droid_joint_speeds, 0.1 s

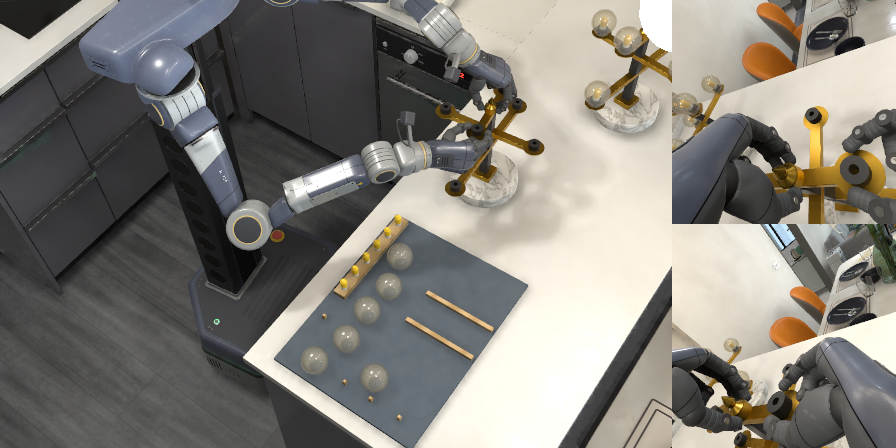R joints 18 48 -58 79 54 -27 69, 618 100 255, 8 97 -25, 100 -8 0, 17, tips 15 24 124, 15 69 126, 6 43 74, -10 41 66, -22 40 59. L joints 27 79 -64 81 39 -97 61, 616 174 261, 0 -1 -100, -92 -39 0, 23, tips 15 -28 124, 24 -66 125, 6 -67 125, -10 -40 64, -22 -39 58. Torso joints 704. Base. Camera 1045 -1074 1614, -34 49 -80, 87 48 -8

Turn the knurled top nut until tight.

[-0.03, -0.01, 0.02, 0.01, -0.08, -0.02, 0.06, 0.82, 0.000, 0.000, 0.000, 0.000, 0.000, 0.000, 0.000, 0.000, 0.000, 0.000, 0.000, 0.000, 0.000, 0.000, 0.000, 0.42, -0.12, 0.09, 0.39, 0.28, 0.54, -0.97, 0.97, 0.000, -0.034, -0.016, 0.001, 0.022, -0.006, 0.000, 0.000, 0.000, 0.000, 0.000, 0.000, 0.009, 0.002, -0.010, 0.000, 0.000, 0.000, 0.00]
